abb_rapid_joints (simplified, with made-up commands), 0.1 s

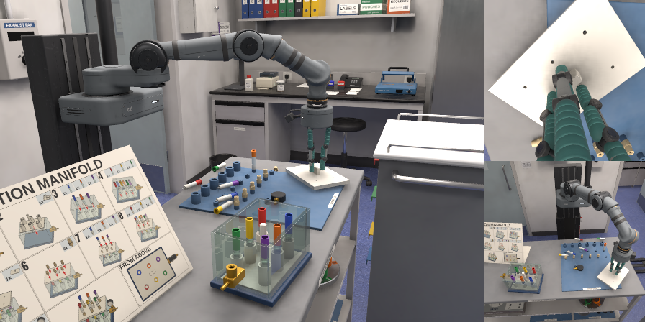R joints -7 -22 78 45 -19 68 -34, 655 267 52, 0 0 -100, 71 -70 0, 31. Torso joints 897. Base. Camera 972 -1028 509, -39 87 -31, 92 40 -3
MoveAbsJ [-7.2,-22.3,77.5,44.7,-18.7,67.6,-34.3], v10, fine, tool0;
g_MoveTo 30.9;
Set_torso [896.8];
Set_base [0.0,0.0,0.0];

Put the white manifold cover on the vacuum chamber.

MoveAbsJ [-7.2,-22.3,78.8,44.5,-18.2,66.1,-33.8], v100, fine, tool0;
Set_base [0.0,-0.2,0.0];
